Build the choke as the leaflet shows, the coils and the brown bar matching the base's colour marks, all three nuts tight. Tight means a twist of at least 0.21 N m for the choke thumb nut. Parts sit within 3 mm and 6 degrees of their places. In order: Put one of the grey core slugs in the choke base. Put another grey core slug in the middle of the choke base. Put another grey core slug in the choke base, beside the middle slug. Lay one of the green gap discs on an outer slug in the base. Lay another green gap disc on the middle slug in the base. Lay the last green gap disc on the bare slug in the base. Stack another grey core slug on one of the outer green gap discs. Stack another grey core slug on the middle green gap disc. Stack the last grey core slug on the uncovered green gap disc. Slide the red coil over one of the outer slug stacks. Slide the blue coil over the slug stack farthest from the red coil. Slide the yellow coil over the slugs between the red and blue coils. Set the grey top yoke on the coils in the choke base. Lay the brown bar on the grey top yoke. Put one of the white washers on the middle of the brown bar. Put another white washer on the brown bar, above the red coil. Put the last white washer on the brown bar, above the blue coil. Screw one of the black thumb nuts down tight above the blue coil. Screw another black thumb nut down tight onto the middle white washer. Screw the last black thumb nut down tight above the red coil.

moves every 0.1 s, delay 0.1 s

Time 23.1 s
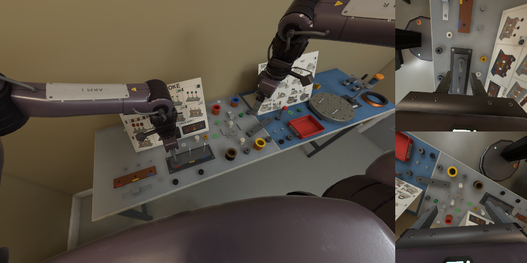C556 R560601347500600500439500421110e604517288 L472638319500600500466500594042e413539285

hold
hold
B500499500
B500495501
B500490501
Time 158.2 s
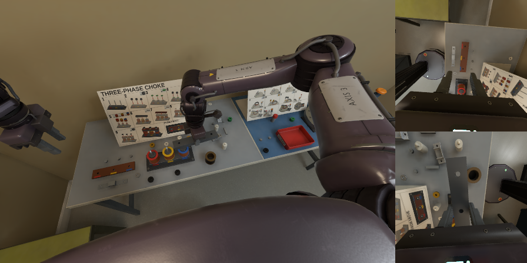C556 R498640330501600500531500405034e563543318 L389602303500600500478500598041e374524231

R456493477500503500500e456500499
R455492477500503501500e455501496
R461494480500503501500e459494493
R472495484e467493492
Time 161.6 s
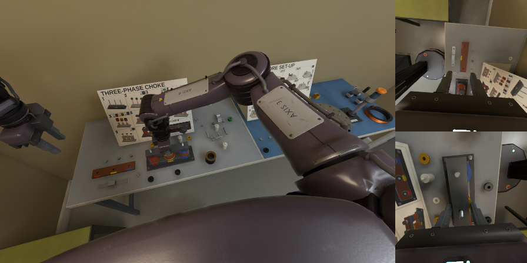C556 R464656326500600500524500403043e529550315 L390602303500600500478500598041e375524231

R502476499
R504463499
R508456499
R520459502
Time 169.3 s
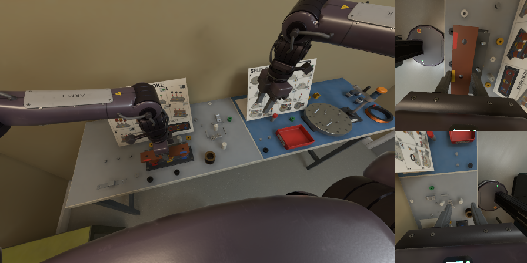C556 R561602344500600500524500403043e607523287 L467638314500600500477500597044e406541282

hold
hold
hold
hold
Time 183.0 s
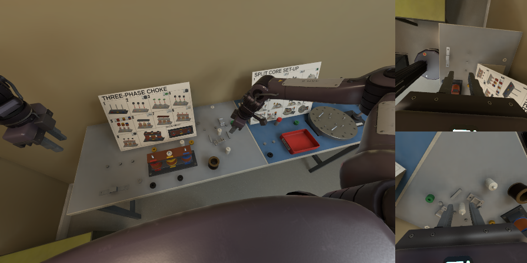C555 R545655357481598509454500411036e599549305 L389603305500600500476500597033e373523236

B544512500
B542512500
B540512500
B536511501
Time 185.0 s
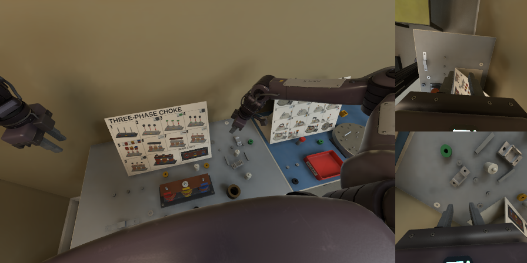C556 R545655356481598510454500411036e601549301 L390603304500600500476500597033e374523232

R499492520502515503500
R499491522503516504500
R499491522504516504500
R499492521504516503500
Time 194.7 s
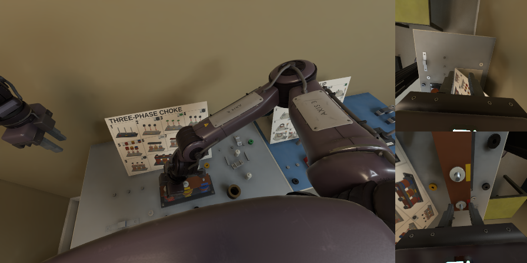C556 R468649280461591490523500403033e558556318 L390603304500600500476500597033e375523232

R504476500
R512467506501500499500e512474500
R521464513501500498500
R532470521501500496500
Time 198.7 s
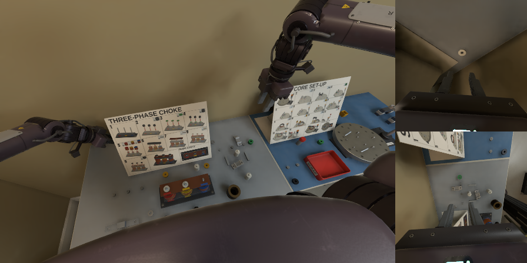C556 R562602345500600500524500403033e608523287 L397657343530587539421500562036e376556250

R500499498
hold
hold
L501511499e505504508
L501524499e508511513
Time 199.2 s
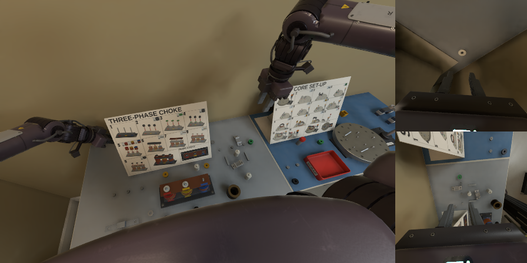C556 R562602345500600500524500403033e608523288 L397658343530587539421500562036e376556250

L501533500e511518515
L501537500
L501529499
L500516498
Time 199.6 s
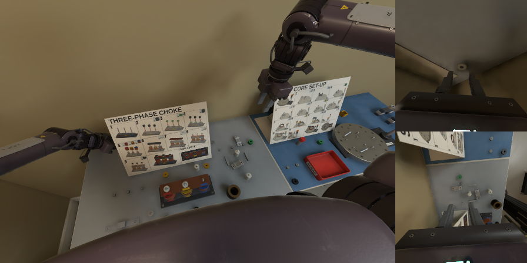C556 R562602345500600500524500403033e608523287 L398673343531587538421500562036e380563255

L500505499
L500501498
hold
hold
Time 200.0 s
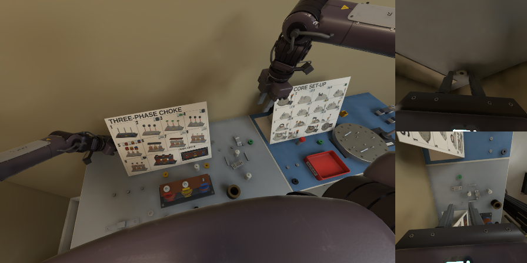C556 R562602345500600500524500403033e608524288 L398676343531587539421500562036e382566256

L500499499500499500481
hold
hold
hold
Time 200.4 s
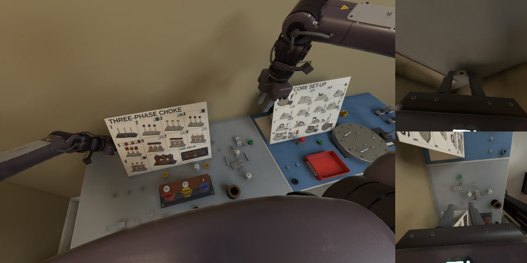C556 R562602345500600500524500403033e608524287 L398676343530587539421500561036e381566256

hold
hold
L500497499
L500488499500500500493
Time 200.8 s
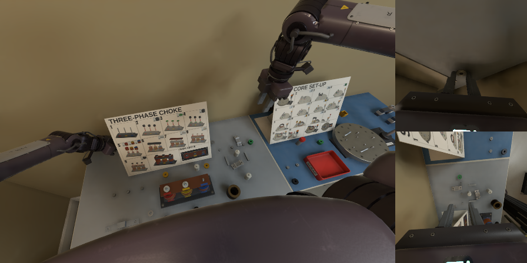C556 R562602345500600500524500403033e608524288 L398676343530587539421500561023e381566256

L500475499500500500504
L501461499
L500452499
L500448499e492473490
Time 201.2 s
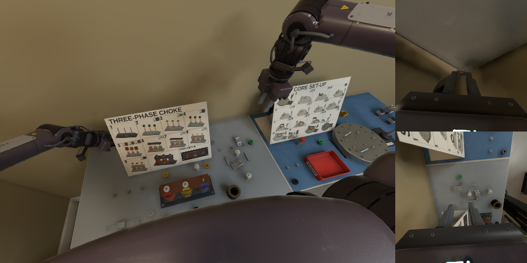C556 R562602345500600500524500403033e608524287 L398666343530587539421500561022e378560252

L500447498e493473491
L500447499
L501448499
L501448499
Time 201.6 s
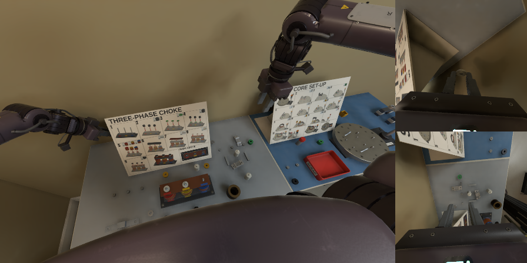C556 R562602345500600500524500403033e608523288 L397640343530587540421500561022e374549246

L500447499
L501447497e499481493
L502449495e500482494
L505459493500501500500e501486496
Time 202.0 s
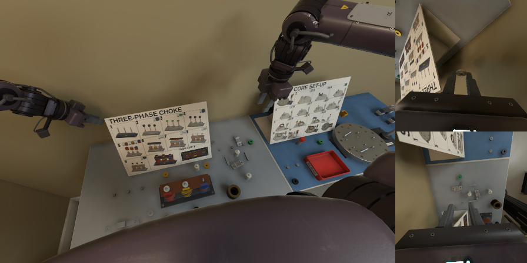C556 R562602345500600500524500403033e608523288 L398616342530587540421500561022e373541240

L511471491500502500500
L523484488500504499500
L534494486500506499500
L542500483500507500500
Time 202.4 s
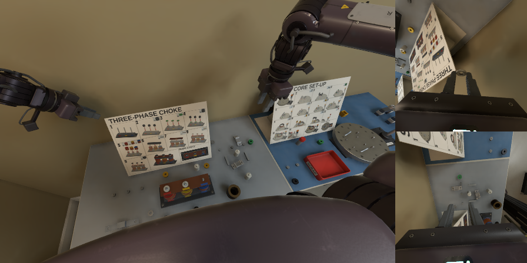C556 R562602345500600500524500403033e608523288 L405605338532587538424500564022e372537237

L546502482500507500500
L547506481500507500500
L548511481500507500500e502499508
L548513481500508500500
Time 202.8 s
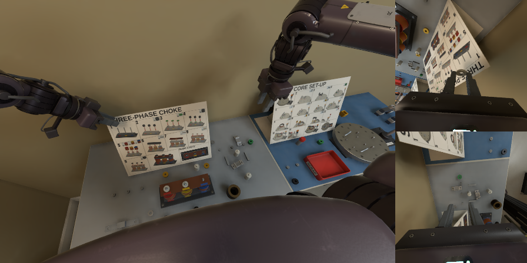C556 R562602345500600500524500403033e608523288 L425608330536587535431500572022e372538237

L547513481500508500500
L547513480500507499500
L548513480500507499500
L547513480500508500500e510498524
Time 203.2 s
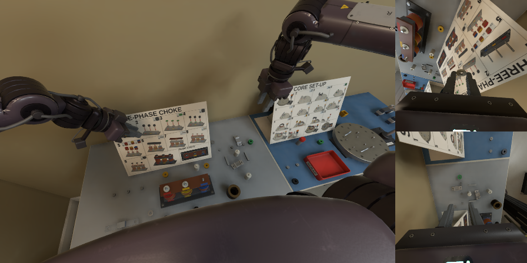C556 R562602345500600500524500403033e608523288 L446614322540587530440500580022e373538242

L547513480500508500500
L547513481500507500500
L547513480500507499500
L547513480500508499500
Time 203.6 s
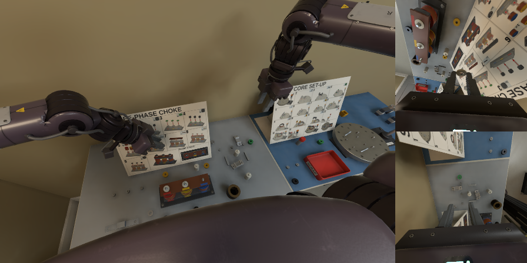C556 R562602345500600500524500403033e608523288 L465619315542587526448500586022e378538253

L547513480500508500500e523504534
L547513480500508500500e528503535
L547513480500507500500
L546513481500507500500
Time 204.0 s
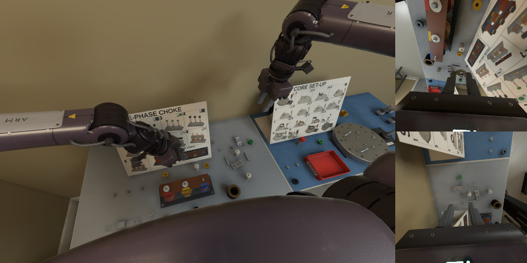C556 R562602345500600500524500403033e608523288 L489626305545587519460500592022e389540268

L546512481501508499500
L545513480501507499500
L544513480500507500500e541511525
L535509484500506500500e534507519
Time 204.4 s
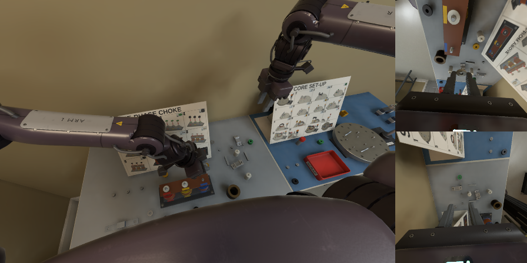C556 R562602345500600500524500403033e607523288 L510633297548587514471500596022e404546281

L524506489500504500500e523507511
L511503494e511505505
L502500497e503502502
Le500500501
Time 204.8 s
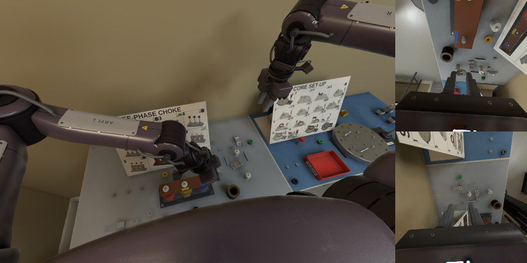C556 R561602345500600500524500403033e607523288 L519636293548587512476500597022e415549287

hold
L498500499
L493502497
L486505495
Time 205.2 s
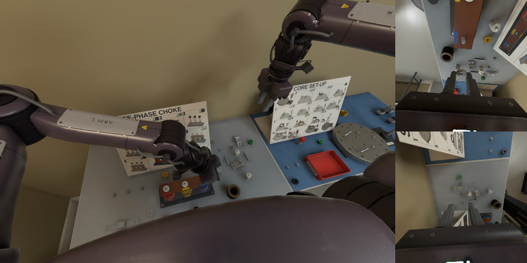C556 R561602345500600500524500403033e607523288 L519635293548587512476500597022e415549287

L477508493
L471511491e475503488
L476513492e480503490
L485513494e488505494
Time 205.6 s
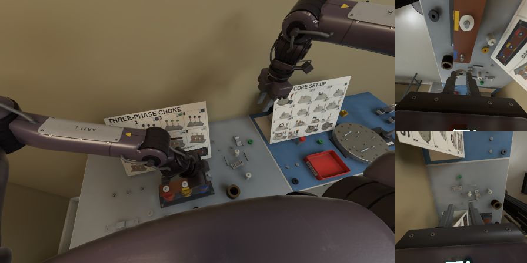C556 R561602345500600500524500403033e607523288 L510639291548587512476500597022e406550283

L493511497e494507497
L498508499e499506499
L500506499e499503501
L499507499e501505500
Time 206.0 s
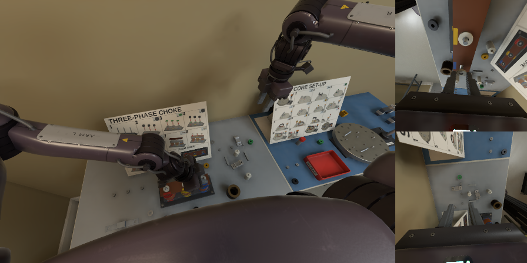C556 R562602345500600500524500403033e608523288 L506644290548587512476500597022e404553281

L499510499e501506501
L499514499501500500510e502508501
L500507499
hold
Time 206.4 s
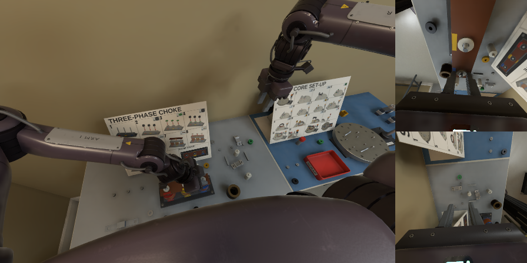C556 R562602345500600500524500403033e607523288 L506648290548587512476500597023e404555281

L499501499500500500500
hold
hold
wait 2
L499490498
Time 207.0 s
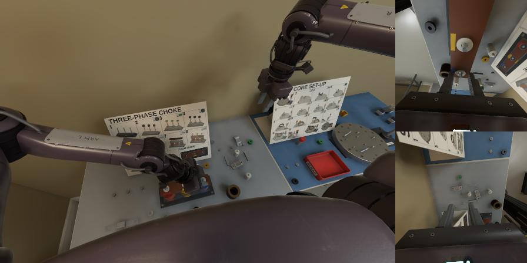C556 R562602345500600500524500403033e607523288 L506648290548587512476500597032e404556281

L499479498500500500508
L500474498
L500477498
L499486499
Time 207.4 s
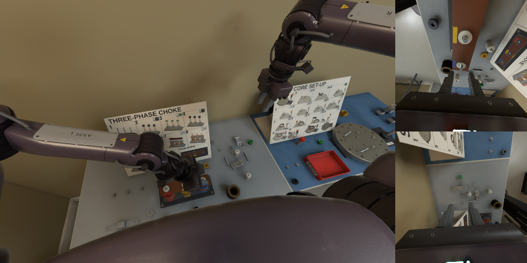C556 R562602345500600500524500403033e607523288 L506641289549587512476500597033e403552281

hold
hold
hold
hold
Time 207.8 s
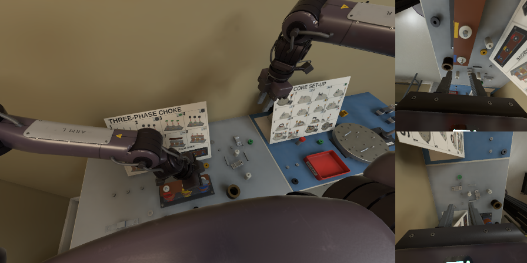C556 R562602345500600500524500403033e607523288 L506638290548587512476500597040e402550280

hold
B500499500
B498495502
B496489504
B494482506
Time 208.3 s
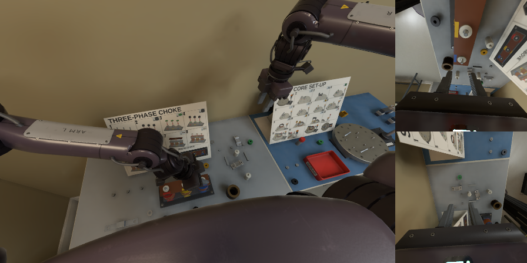C556 R562602345500600500524500403033e608523287 L506638289549587512476500597040e403550281

B493476507
B491471509
B489467511
B488462513
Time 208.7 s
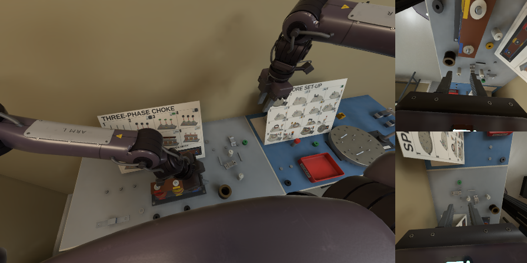C556 R562602345500600500524500403033e606523287 L506638289549587512476500597040e401550281

B487457514
B485454515
B484450516
B484447517
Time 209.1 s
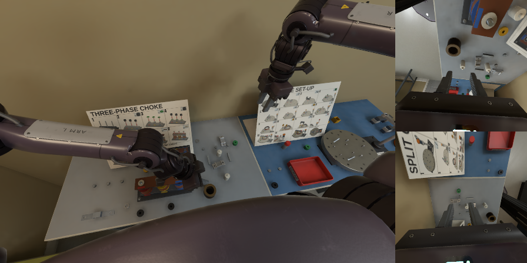C556 R562602345500600500524500403033e608523288 L506638289549587512476500597040e403550280

B483445518
B482444519
B482442519
B482441520
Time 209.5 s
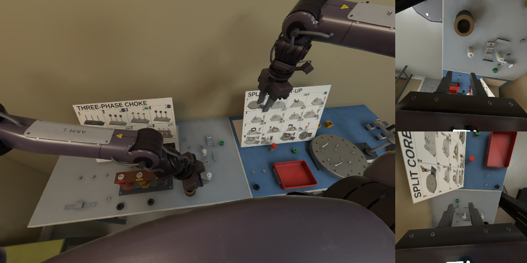C556 R562602345500600500524500403033e605523287 L506638290548587512476500597040e400550282

B481441520
B481441519
B482442518
B483445518
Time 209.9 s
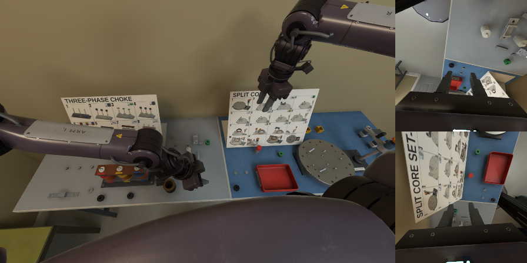C556 R562602345500600500524500403033e604523287 L506638290548587512476500597040e400550282

B484447518
B485450517
B485453515
B486457514
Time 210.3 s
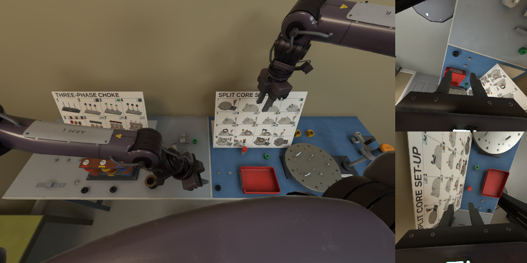C556 R561602345500600500524500403033e604523288 L506638290548587512476500597040e399550281

B488461513
B489466511
B491471509
B492477508
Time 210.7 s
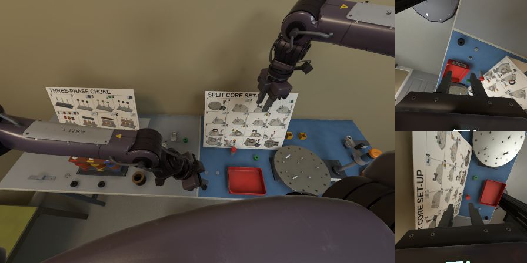C556 R561602345500600500524500403033e605523288 L505638290548587512476500597040e400550281

B494482506
B496488504
B498494502
hold
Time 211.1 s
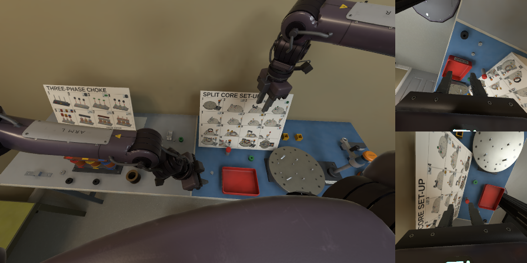C556 R561602345500600500524500403033e606523288 L505638290548587512476500597040e401550280

hold
L498504499499502503500
L497509499499505506500
L496513499499508510500
